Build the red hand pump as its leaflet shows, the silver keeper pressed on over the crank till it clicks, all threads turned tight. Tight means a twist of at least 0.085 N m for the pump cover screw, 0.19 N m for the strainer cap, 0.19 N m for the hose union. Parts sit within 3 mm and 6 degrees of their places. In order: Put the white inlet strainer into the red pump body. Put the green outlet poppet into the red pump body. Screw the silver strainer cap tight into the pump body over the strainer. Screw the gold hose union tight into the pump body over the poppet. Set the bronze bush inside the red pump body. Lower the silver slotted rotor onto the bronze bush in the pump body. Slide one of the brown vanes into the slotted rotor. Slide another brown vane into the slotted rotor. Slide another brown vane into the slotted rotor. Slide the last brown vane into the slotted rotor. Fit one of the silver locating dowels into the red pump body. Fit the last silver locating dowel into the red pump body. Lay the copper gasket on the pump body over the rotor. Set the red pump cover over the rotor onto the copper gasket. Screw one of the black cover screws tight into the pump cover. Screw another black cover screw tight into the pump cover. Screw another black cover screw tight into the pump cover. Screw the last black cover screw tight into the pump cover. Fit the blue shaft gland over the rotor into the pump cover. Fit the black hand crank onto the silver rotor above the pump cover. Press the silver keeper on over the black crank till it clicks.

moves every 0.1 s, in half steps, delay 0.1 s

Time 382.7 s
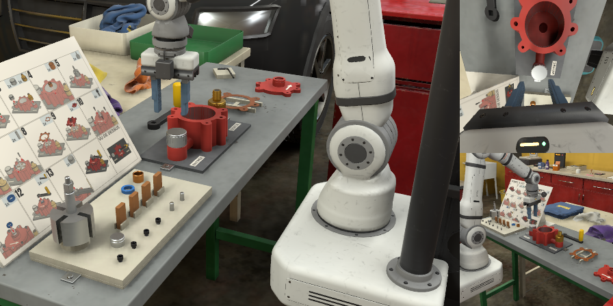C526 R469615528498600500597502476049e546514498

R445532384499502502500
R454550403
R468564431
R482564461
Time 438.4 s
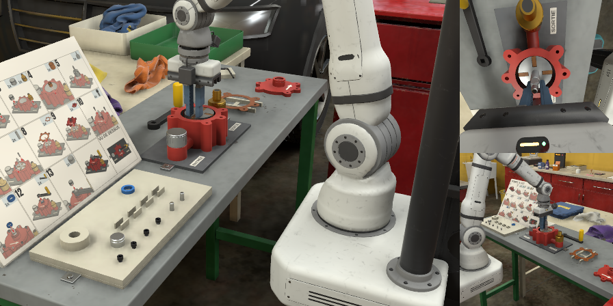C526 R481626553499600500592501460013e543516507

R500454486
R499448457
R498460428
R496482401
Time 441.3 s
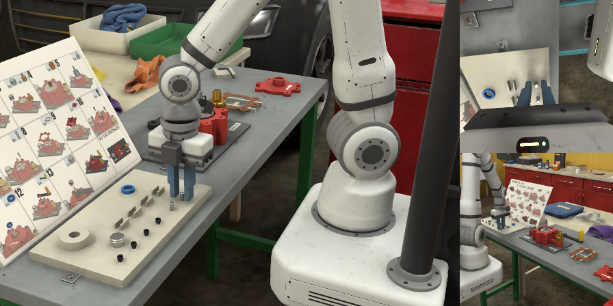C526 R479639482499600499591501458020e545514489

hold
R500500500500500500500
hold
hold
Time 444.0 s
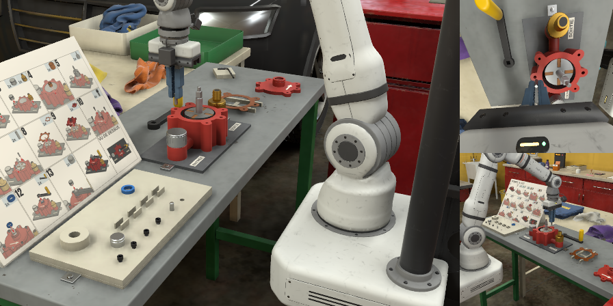C526 R470619562499600500591501459007e536519512

R500502500
hold
hold
R498502499
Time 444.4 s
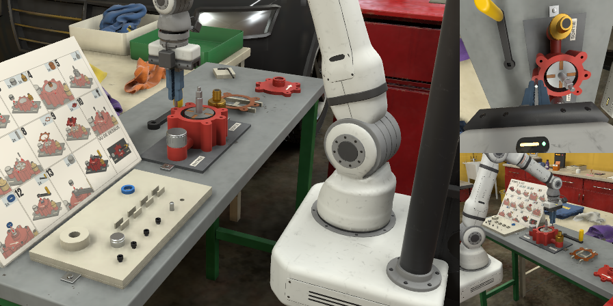C526 R470620563499600500591501459007e536519513

R498506499
R498510499
R500510500
R501510498
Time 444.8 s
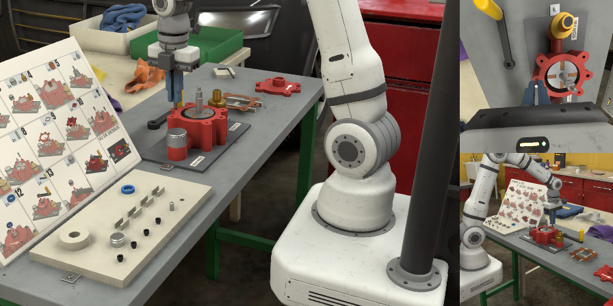C526 R469621563499600500591501459007e535519513

R501512498
R500514500
R500512500
R500508500
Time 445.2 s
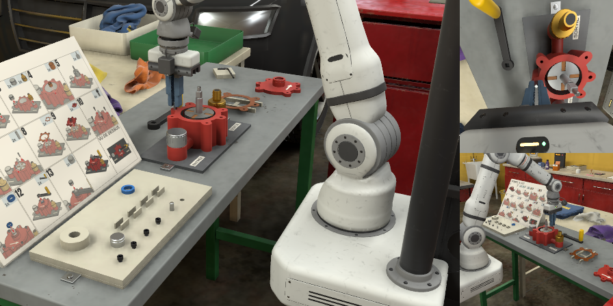C526 R470624563499600500591501459007e534520514

hold
hold
R500502500500500500510
R500502500500500500507
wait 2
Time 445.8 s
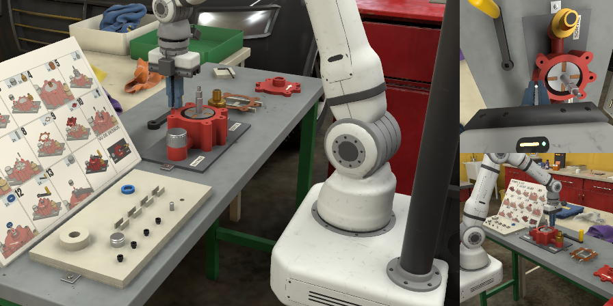C526 R470624563499600500591501459010e534520514

hold
hold
hold
hold
R501472498500500500507
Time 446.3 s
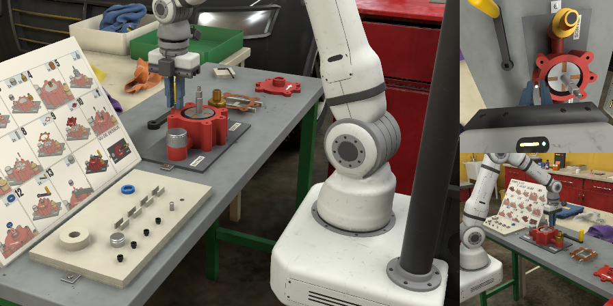C526 R470624563499600500591501459014e534520514

R501446491
R502436463
R504448429
R505470393
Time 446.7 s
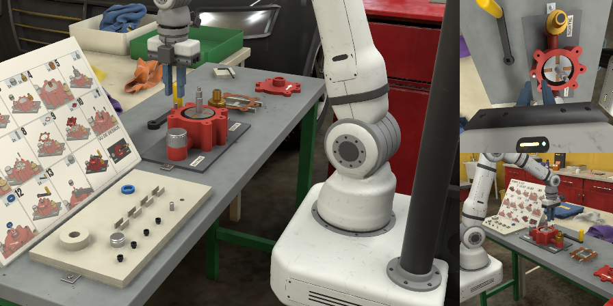C526 R470615558499600500591501459021e538518510

R508490373
R510508363500498500500
R510516363
R510522363498498499500
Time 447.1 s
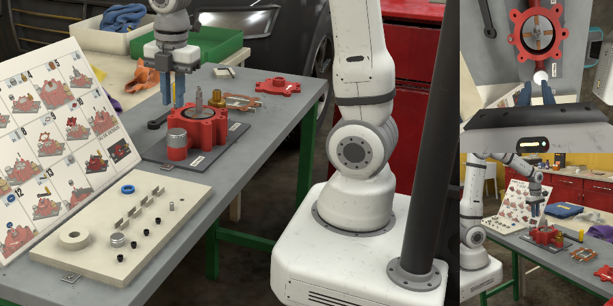C526 R471614533499600501591502459021e546514500

R507526363
R507530363497498501500
R509534364
R511536365
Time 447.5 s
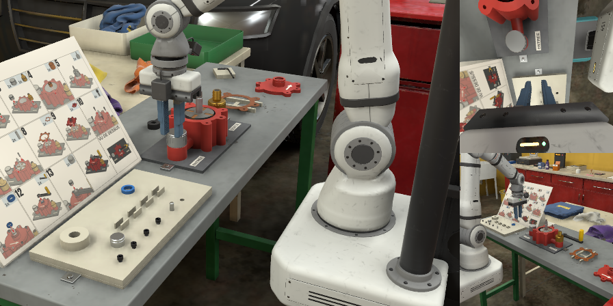C526 R473619506499600500592501460021e552513493

R509538369
R506538381498498499500
R506540400
R505540432
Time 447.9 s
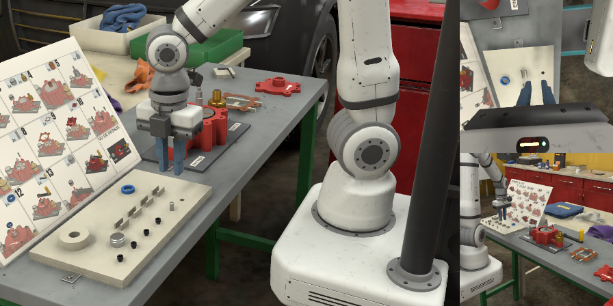C526 R475626481499600500592501461021e550513490

R502538459497500501500
R502524482
hold
hold
